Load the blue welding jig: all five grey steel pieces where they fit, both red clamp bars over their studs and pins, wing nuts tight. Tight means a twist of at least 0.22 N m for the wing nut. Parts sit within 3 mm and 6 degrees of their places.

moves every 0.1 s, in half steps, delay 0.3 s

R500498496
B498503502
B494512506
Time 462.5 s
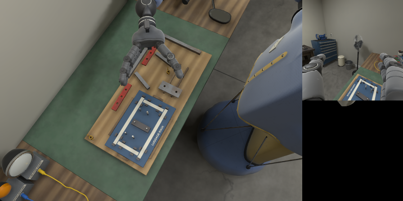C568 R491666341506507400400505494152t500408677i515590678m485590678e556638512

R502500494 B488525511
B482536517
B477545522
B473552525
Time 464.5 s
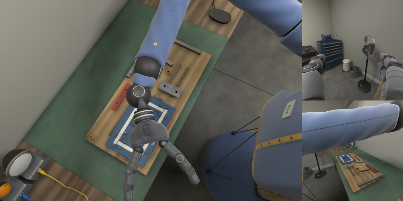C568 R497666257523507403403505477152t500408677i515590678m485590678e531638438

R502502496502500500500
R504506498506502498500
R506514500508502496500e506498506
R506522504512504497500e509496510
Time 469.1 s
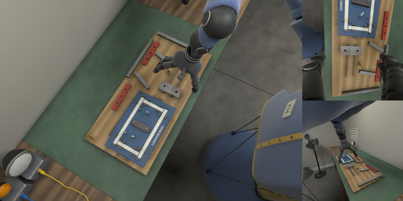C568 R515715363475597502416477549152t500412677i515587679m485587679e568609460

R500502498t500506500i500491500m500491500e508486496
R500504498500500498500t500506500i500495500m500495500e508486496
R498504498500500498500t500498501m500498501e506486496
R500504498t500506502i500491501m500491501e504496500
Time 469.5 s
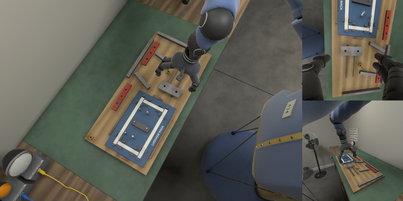C568 R514717362477597502415479549124t500425676i515572678m485571678e569604458

R498506498500500496500t500503500i500499500m500499500e498506504
R490530498499500488500t500503499i500499500e480524501
R482554497499500480500t500507500i500496500m500496500
R478568497499500476500t500500499i500502500m500502500
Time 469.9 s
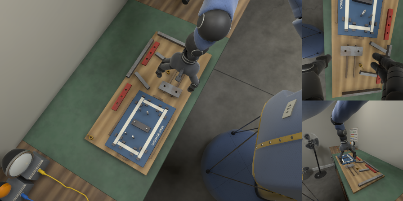C568 R514718362479598502415480549113t500429678i515565679m485565679e569601456

R480568499499502476500
R488556497499502484500
R496542498500500494500t500499500
R502528498
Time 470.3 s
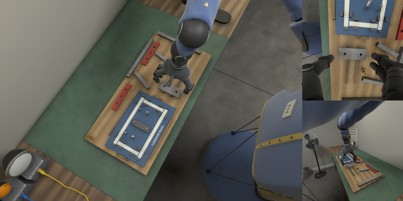C568 R510730362493600501413494549110t500433677i515565679m485565679e561607454

R502518498e496512504
R500508498
hold
hold
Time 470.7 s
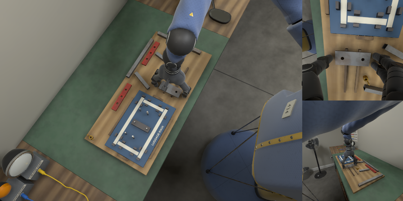C568 R510739363499600501413499549114t500431677i515567678m485567679e554614452

hold
Rt500506500i500497499m500497499
R500500496t500507500i500496500m500496500
Ri500495500m500496500
Ri500494500m500495500
Rm500495500
Ri500495500m500495500
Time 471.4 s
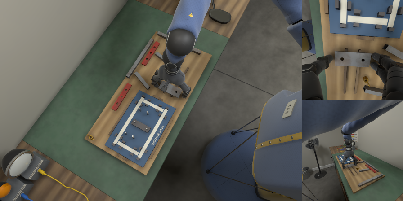C568 R509739362499600501413499549111t500432676i515565678m485565678e554614452

Rt500505500i500494500m500495500
Ri500499500m500495500
Rt500506500m500494500
Rm500494500
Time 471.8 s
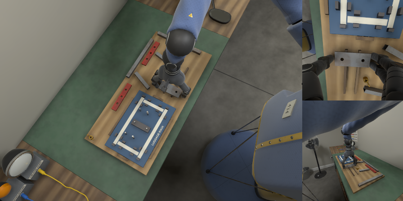C568 R509739362499600501413499549105t500434676i515561678m485561678e554614452

Rt500506500m500499500
Rt500505501i500496500m500497500
Rt500512501i500490500m500490500
Rt500520500i500484500m500484500
R502498500t500523500i500483500m500483500
R502488500t500524499i500483500m500482500
R502476498i500483499m500482499
R502466498
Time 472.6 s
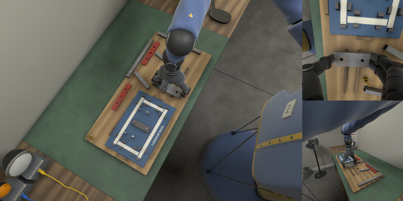C568 R509739362499600501413499549097t500438676i515558678m485557678e554614452

R502464496
R500474496
R500486498
hold
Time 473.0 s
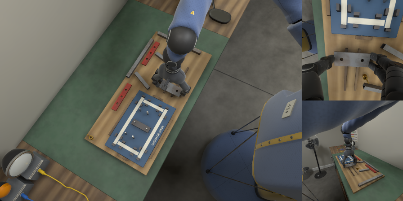C568 R509736363499600501413498549096t500438677i515557678m485557678e556612452

hold
R491490484
R478482467
R459470444e460480452
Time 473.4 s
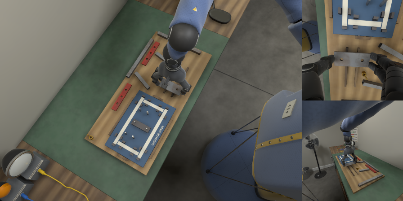C568 R509732363498600501413498549096t500438677i515557678m485557678e557610452

R446466427e449476437
R432470411e436482423
R429482404e437470407
R427490404498500500500e441462395
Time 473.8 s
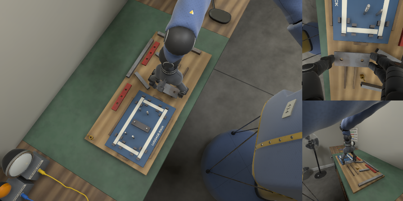C568 R505730357499600501413498549096t500438677i515557678m485557678e552608446

R429496404e441478401
R432510411e438508415
R442524423e442526427
R457528444
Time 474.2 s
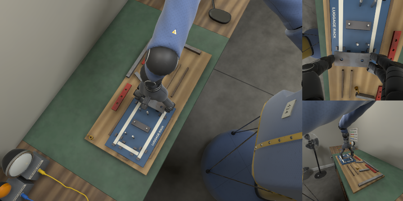C568 R490726338500600501413499549096t500438677i515557678m485557678e538601426

R476528467
R491516486500500502500
hold
hold
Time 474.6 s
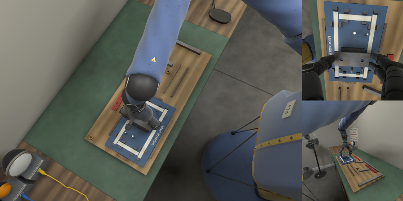C568 R478729323500600501413499549096t500438677i515557678m485557678e527603410

hold
hold
R500502498
R500506498
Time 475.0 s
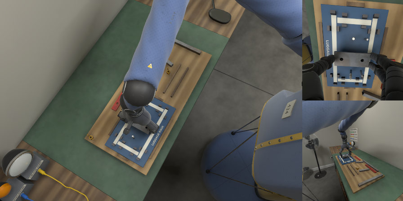C568 R476733320499600501413499549096t500438677i515557678m485557678e525605408

R502508498
R502508498
R502508498
R502506496
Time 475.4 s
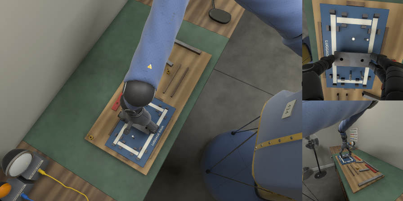C568 R476734320499600501413499549096t500438677i515557678m485557678e524606408

R502506496
R500506498
R500504498
hold
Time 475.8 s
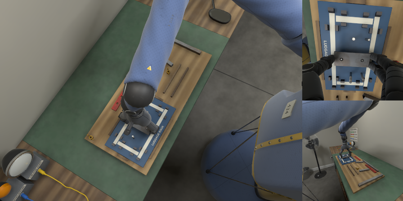C568 R476736320499600501413499549096t500438677i515557678m485557678e524607408

hold
R500496498
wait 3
R502498498t500521499i500485500m500484500
Rt500510500i500493500m500493500
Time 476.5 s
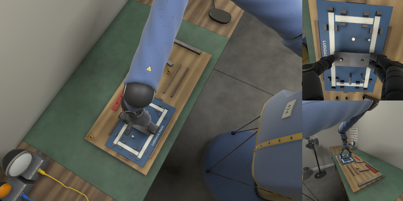C568 R476737320499600501413499549096t500438677i515557678m485557678e523608408

Rt500499500i500501500m500501500
Rt500498500i500501500m500501500
Rt500497500i500503500m500503500
Rt500497500i500504500m500504500
Rt500496500i500506500m500506500
Rt500498500
Rt500500499
Rt500501500i500501500m500501500
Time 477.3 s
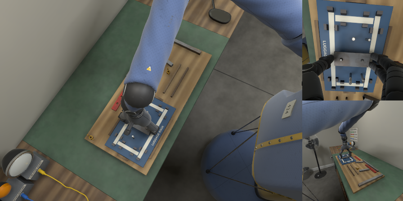C568 R476737320499600501413499549104t500434677i515561678m485561678e523608408

hold
R502486502500506502500
R504470508500514504500t500503500i500498500m500499500
R507448526500530508500t500511500i500490500m500490500
R508428542499548514500t500512500i500488500m500488500
